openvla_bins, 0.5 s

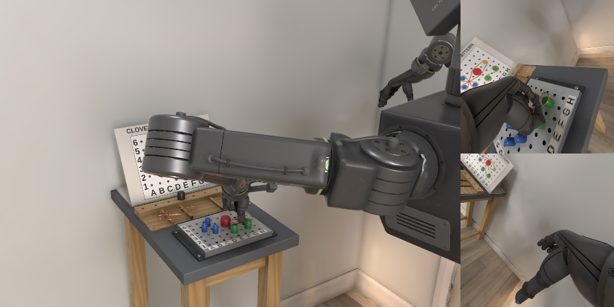R 475 -132 1329, -1 94 35, -67 -27 69, 81, tips 13 -10 103, 18 89 104, 3 90 105, -11 90 102, -24 88 86. L 27 165 1131, 3 94 35, 2 34 -94, 0, tips 15 -35 90, 17 -43 91, 6 -38 53, -9 -36 47, -19 -35 43. Base. Camera 1378, 1 -93 -35

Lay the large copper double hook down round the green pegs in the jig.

128 128 128 128 128 128 255 128 128 128 128 128 128 128 128 128 128 128 128 128 128 128 127 135 130 119 126 127 0 128 128 128 128 128 128 128 128 128 128 128 128 128 128 128 128 128 128
